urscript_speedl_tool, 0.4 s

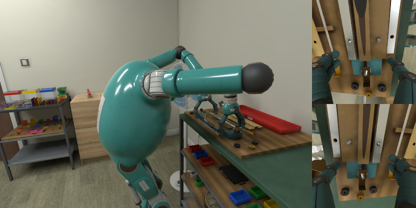R 368 386 823, 12 99 5, 93 -13 35, 112, tips 0 -65 146, 12 64 147, -12 64 147. L 306 385 1069, 13 99 1, -98 13 -12, 111, tips 0 65 145, 12 -63 146, -12 -64 146. Base. Camera 1280, -1 28 96, 100 4 0

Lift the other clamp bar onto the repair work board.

speedl(in_tool([0.001, 0.007, -0.040, 0.00, 0.00, 0.00]), a=5) # right
rq_move(28) # right
set_thumb([0.000, 0.000, 0.000]) # right
set_index([0.000, 0.000, 0.000]) # right
set_middle([0.000, 0.000, 0.000]) # right
speedl(in_tool([0.000, -0.008, -0.040, 0.00, 0.00, 0.00]), a=5) # left
rq_move(29) # left
set_thumb([0.000, 0.000, 0.000]) # left
set_index([0.000, 0.000, 0.000]) # left
set_middle([0.000, 0.000, 0.000]) # left
set_base([0.000, 0.000, 0.000])
